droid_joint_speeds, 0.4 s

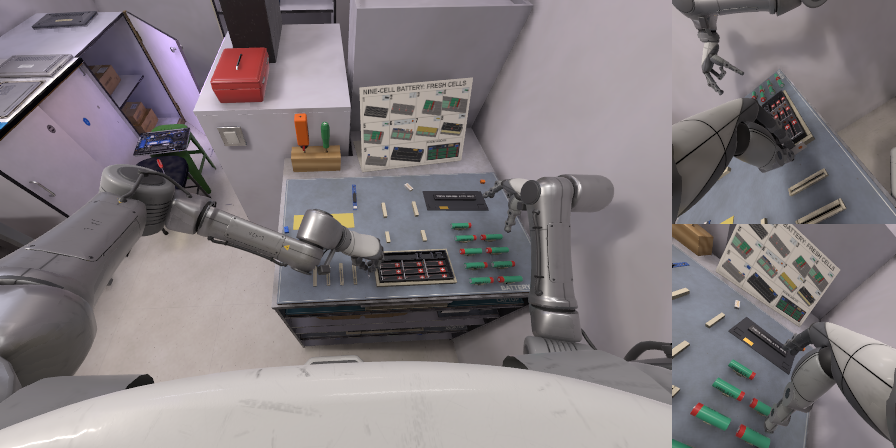R joints 5 26 15 110 29 -83 -3, 545 -493 147, 0 0 -100, 100 0 0, 104, tips 9 -10 133, 26 112 135, 7 113 135, -11 43 72. L joints 61 29 -104 107 29 -23 32, 422 -108 67, 0 -12 -99, 0 99 -12, 0, tips 17 -44 134, 25 -58 135, 6 -58 135, -11 -43 65. Torso joints 914. Base. Camera 125 -3 750, 55 -2 -84, -4 -100 0

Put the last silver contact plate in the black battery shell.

[0.00, 0.00, 0.00, 0.01, -0.01, 0.00, 0.00, 0.00, 0.000, 0.000, 0.000, 0.000, 0.000, 0.000, 0.000, 0.000, 0.000, 0.000, 0.000, 0.000, 0.20, -0.68, 0.07, -0.51, 0.30, -0.09, 0.05, 1.00, 0.000, 0.000, 0.000, 0.000, 0.000, 0.000, 0.000, 0.000, 0.000, 0.000, -0.003, -0.007, 0.001, 0.000, 0.000, 0.000]
